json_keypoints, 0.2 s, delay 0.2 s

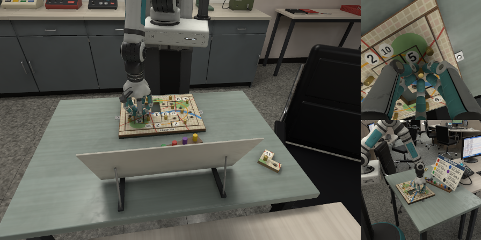R 487 -57 43, -2 -2 -100, -93 -37 2, 22, tips 0 -19 146, 17 -6 147, 11 15 146, -11 16 147, -18 -6 146. Base. Camera 1196 141 568, -79 -3 -62, -7 100 4
{"arm": {"points": [489.5, -54.7, 163.2, 507.0, -49.2, 42.8, 468.0, -64.6, 43.7], "thumb": [0.0, -18.8, 146.4], "index": [17.4, -5.5, 146.6], "middle": [11.0, 15.3, 146.2], "ring": [-11.4, 15.6, 146.7], "little": [-18.2, -5.6, 145.6]}, "base": [0.0, 0.0, 0.000]}

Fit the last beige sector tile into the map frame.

{"arm": {"points": [495.0, -39.0, 193.4, 515.7, -29.4, 72.9, 471.3, -53.7, 74.0], "thumb": [0.0, -23.3, 146.4], "index": [21.5, -6.9, 146.9], "middle": [13.9, 19.3, 146.6], "ring": [-13.3, 18.9, 146.6], "little": [-22.4, -7.0, 146.5]}}
